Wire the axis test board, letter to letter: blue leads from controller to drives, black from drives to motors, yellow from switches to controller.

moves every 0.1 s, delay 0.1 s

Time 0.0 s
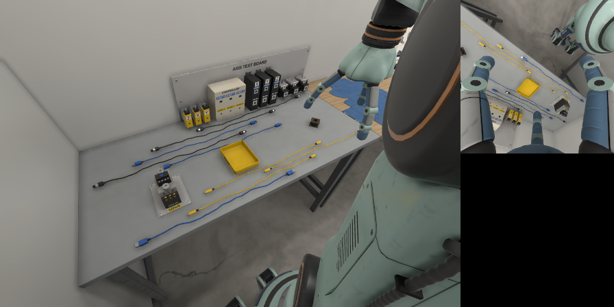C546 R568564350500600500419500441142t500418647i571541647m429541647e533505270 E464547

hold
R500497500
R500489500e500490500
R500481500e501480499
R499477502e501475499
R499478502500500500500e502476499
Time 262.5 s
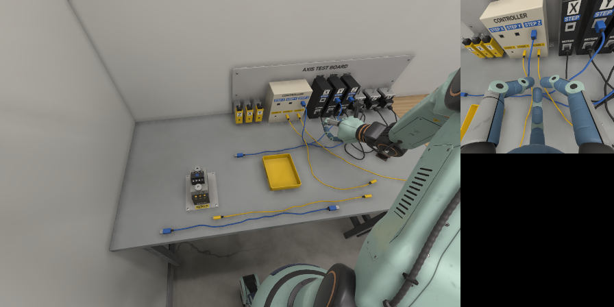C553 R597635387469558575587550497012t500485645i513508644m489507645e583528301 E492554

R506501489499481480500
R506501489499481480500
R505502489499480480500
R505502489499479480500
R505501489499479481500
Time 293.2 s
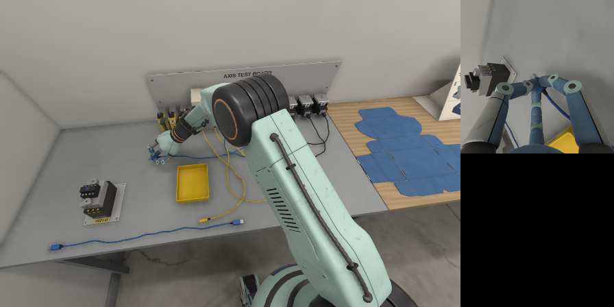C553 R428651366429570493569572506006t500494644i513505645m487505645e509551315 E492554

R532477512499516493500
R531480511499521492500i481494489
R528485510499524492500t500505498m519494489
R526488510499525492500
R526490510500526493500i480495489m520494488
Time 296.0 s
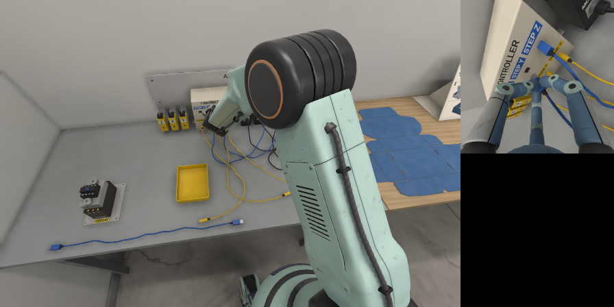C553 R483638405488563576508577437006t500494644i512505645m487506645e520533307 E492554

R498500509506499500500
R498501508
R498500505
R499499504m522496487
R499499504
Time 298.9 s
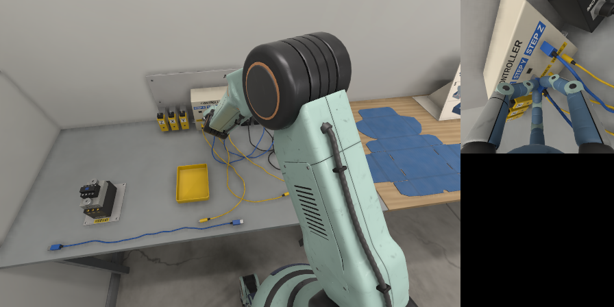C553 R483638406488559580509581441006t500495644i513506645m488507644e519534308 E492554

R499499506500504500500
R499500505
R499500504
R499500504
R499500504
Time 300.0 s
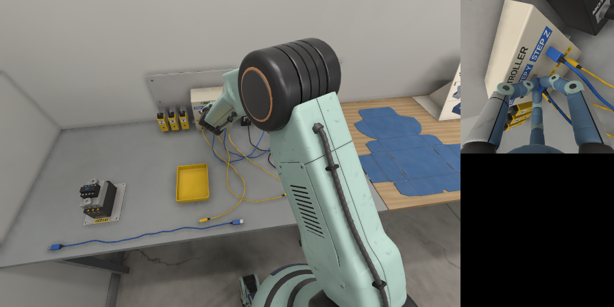C553 R482638410491559580507580441006t500495644i513506645m488507644e518536309 E492554

hold
Rt500503499i472492482m526492483
Rt501513492i464486470m535486471
R500500504t501515491i462485466m537484468
R499500505i462485465m537484467
R499500506t501512492
R499501506t501512492i462485466
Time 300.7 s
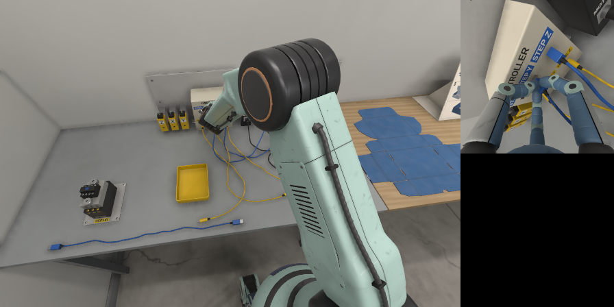C553 R482638411491559580507580441004t500497643i512506644m488506644e517537310 E492554

Ri463486468
Rt500509495i470489478m529486477
Rt500503498i488496494m512495494
R500500502t500499500i501500500m499500500
Rt500497500i502501500m498502500
R500501501t500495500i503502500m497502500
R500501499
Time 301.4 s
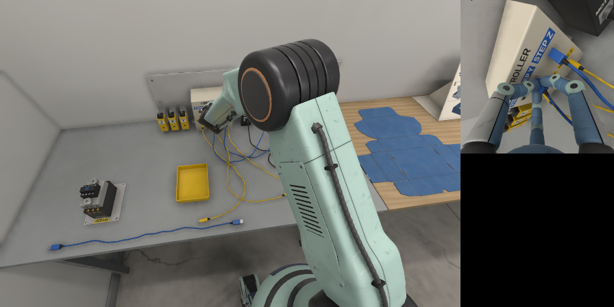C553 R482637411491559580507580441009t500495643i515507645m485508645e518537309 E492554

R500500498m498501500
Rt500495501
R500500499t500492502i500500501m500500501
Rt500491503i500501502
Ri501501501m500501501
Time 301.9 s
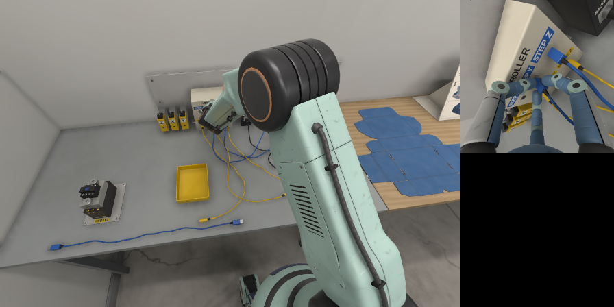C553 R482638411491559580506581441018t500486644i516508645m483509645e518537309 E492554

Rt500496501i501501501m500501501
Rt500498501m499501501
R500500500501500500500
R501502497505500500500
R502504494509500501500t500498500
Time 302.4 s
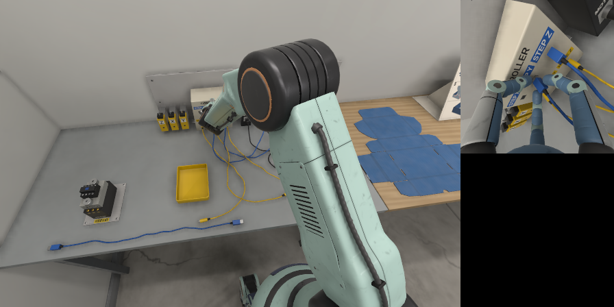C553 R482638410491557582507582444023t500481647i517510647m483510646e517537309 E492554

R501504493511499501500t500499500
R500504493512499501500
R501504493512500502500
R501504493512500502500
R501504494512499501500
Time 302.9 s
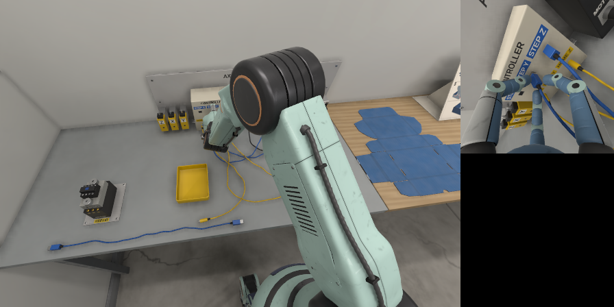C553 R483639407489537592504593463024t500480647i517510647m483510646e514541311 E492554

R501504494511499501500
R501502496507500501500
hold
hold
Rt500505500i496498500m504498500
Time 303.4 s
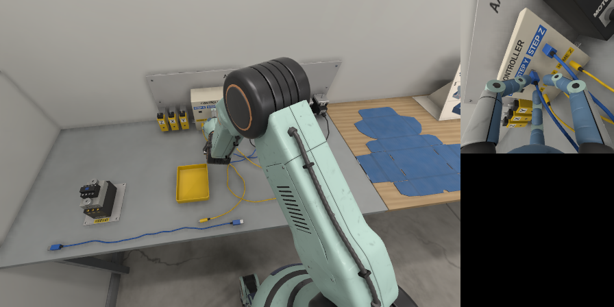C553 R483640405488527595504596473024t500480647i517510647m483510646e512545313 E492554

hold
Rt500505500i495498500m504498500
Rt500505500i495498500m504497500
Rt500505500i495498500m504497500
Rt500505500i495497500m504497500
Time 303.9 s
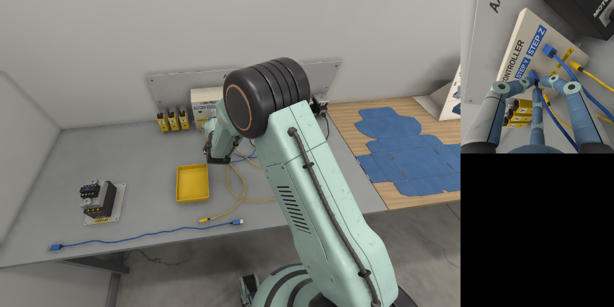C553 R483640405488527595504596473010t500488647i511507647m488507647e512545313 E492554

Rt500505500i495497500m505498500
Rt500505500i495497500m505498500
Rt500506500i497498500m501500500
Rt500506497i493495496m507496496
Rt500515491i481488487m519489487
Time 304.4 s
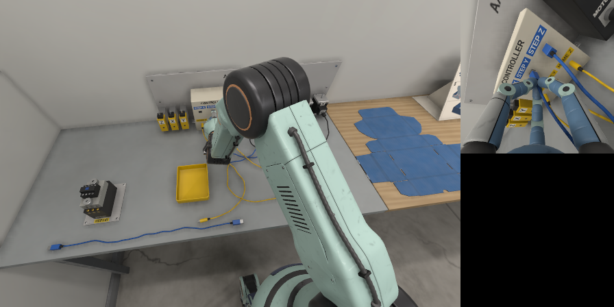C553 R483640405488527595504596473003t500493648i508505648m490506648e512545313 E492554

Rt500522485i471483477m529483478
hold
Rt500524485i471484476m529483477
Rt500522486i473485478m528484479
Rt500523485i472484477m529483477
Rt500524484i471484475m530482476
R500501501500499500500
R501501501500497500500
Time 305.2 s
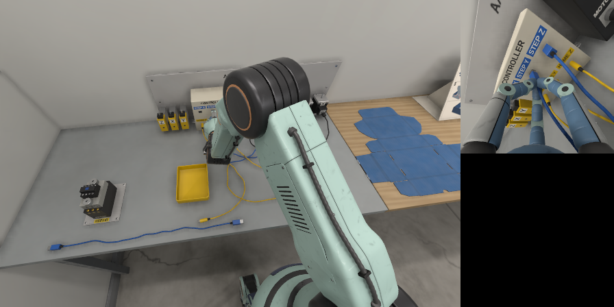C553 R483640405488527596504596473000t500493647i506503647m492505647e512545313 E492554

R500500503
R500500505
R499500507
R499500508
R498500510
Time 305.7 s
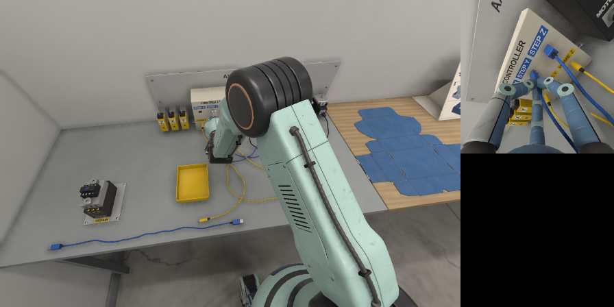C553 R483640406486527595504596474000t500493647i506503647m492505647e513545314 E492554

R498500511
R498501512
R498501511
R497500513
R497500515
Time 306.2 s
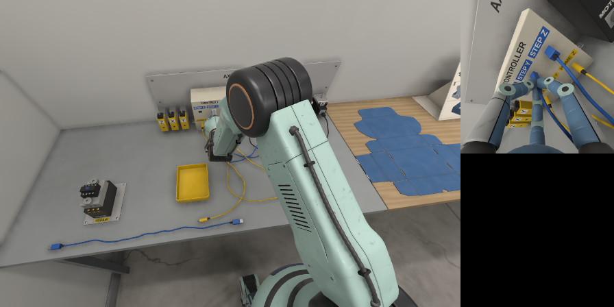C553 R483640408486527595505596473000t500493646i506503647m492505647e513545315 E492554

hold
hold
R497501511t500520487i474485479m527484479
R498501507t500506494i489494490m512492490
R498500504t500489499i507504498m495503498
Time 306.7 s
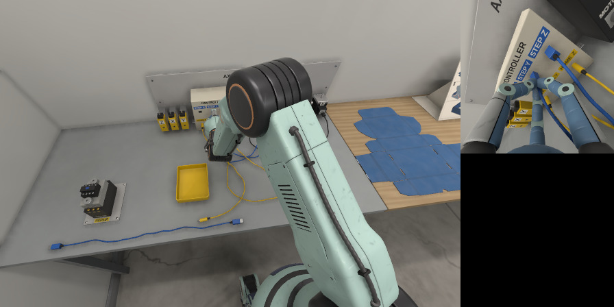C553 R483640407486527595504596473000t500493646i506503646m491505646e513545314 E492554

R499500501t500483500i514508500m488506500
R500500497t500481502i515510502m487508502
R501500494t500489502i511507502m490506502
R501499494t500497501i504503501m496502501
R501497494t500501500
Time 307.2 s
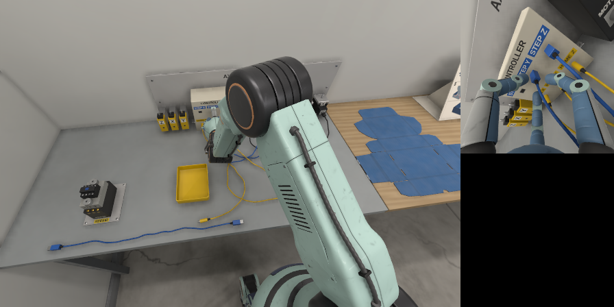C553 R483640405486527595504596473033t500475647i521512647m479512647e513544313 E492554

R502492489m501499500
R503487481499500500500
R503486468496503503500
R502489458493506507500
R501493460491511512500
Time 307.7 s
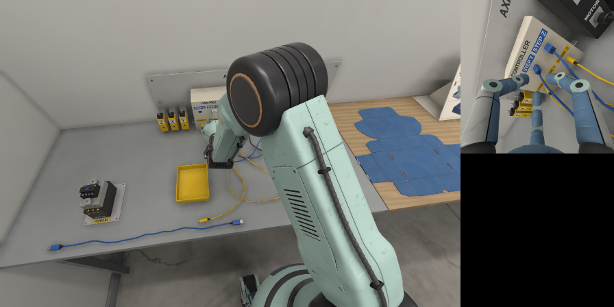C553 R484634391488532594498595468032t500476646i521512647m480512646e514535305 E492554

R500498466489517516500t500505500i496497500m504498500
R499501474490519518500
R499501479491520519500i496497500m504498500
R500501482492520519500t500502499i496498498m504498498
R499501484493520518500t500510496i487493494m512493494
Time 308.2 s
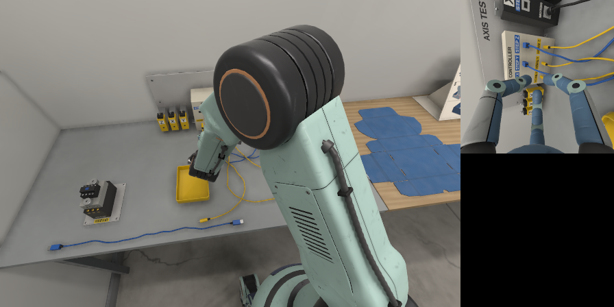C553 R485634377506546588456580461022t500481646i517509646m484509646e511528295 E492554

R499501486493520518500t500505498i493497497m506496497
R499502487493520518500t500511495i486492492m513492492
R499501487494521519500t500495502i505503503m494503503
R499501487494521519500t500494503i507504504m493504504
R500502487494520518500t500493504i508505505m492505505
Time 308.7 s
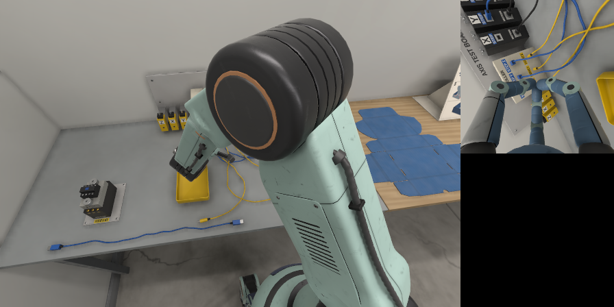C553 R485635369519561577418553478011t500485645i511506644m489506644e510525290 E492554

R500502488495520518500
R500501489495521518500
R500501488494521517500
R500501488494521517500
R500502489495521517500
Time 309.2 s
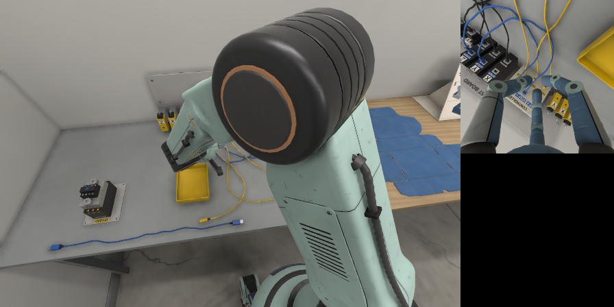C553 R485637361523575562403521510018t500482647i515508646m485508646e513522288 E492554

R501502489495521517500
R500501489495522517500
R500501489494523516500
R500502489494523516500
R501502489495523516500
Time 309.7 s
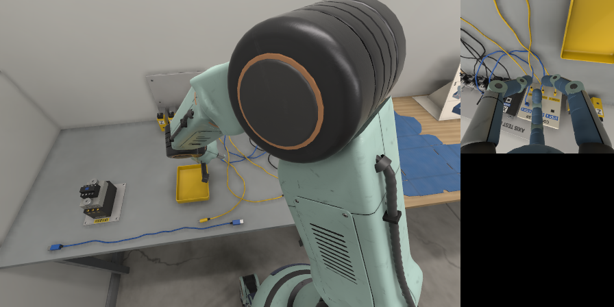C553 R484638355520587545413495549018t500482647i515508646m485508646e516520287 E492554

R501502489495523515500
R501502489494523515500
R501502489494523515500
R501502489494523514500
R501502488494524513500
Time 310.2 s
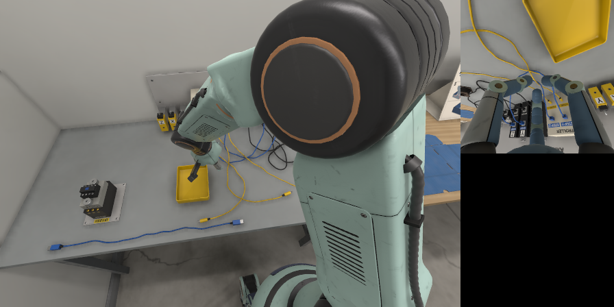C553 R485639348510595529447481583018t500482647i515508646m485508646e521518286 E492554

R501502489494524512500
R501502489493524513500
R501502489493524512500
R501502489493525511500
R500502489494525511500
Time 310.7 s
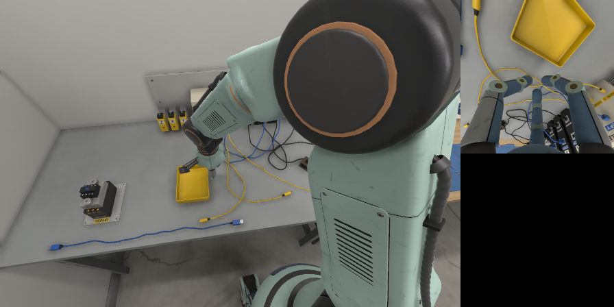C553 R485640342498599515494485599018t500482647i515508646m485508646e525516286 E492554

R501502488494525511500
R502502488493525510500
R501503488492525509500
R501503489492526509500
R501503488493526508500
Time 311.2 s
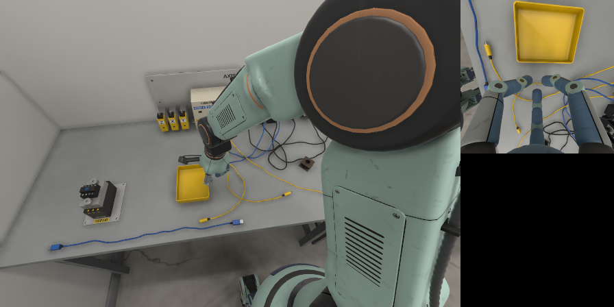C553 R485642335485599507543501590018t500482647i515508646m485508646e528514285 E492554

R501502487493525508500
R501503487492526508500
R501504486492526507500
R500504485492526506500
R500505482491526505500
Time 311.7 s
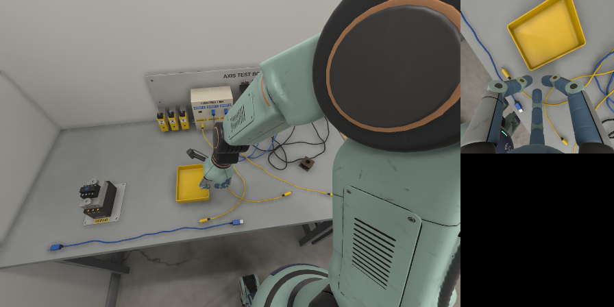C553 R485644327473596503579520557018t500482647i515508646m485508646e531513283 E492554

R500507479490525505500
R500512471489523503500
R499517466489519501500
R498522470492510499500
R498525478495502498500
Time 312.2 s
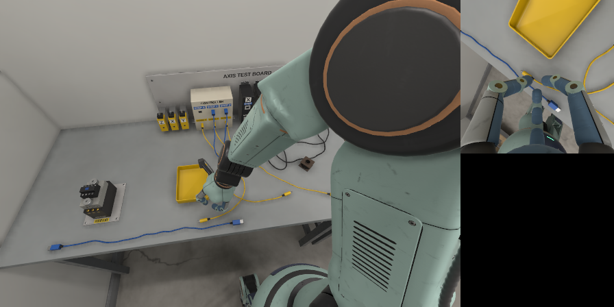C553 R484651312470595497593530520018t500482647i515508646m485508646e528514284 E492554

R497522488
R498516496
R500509499
hold
R500500500
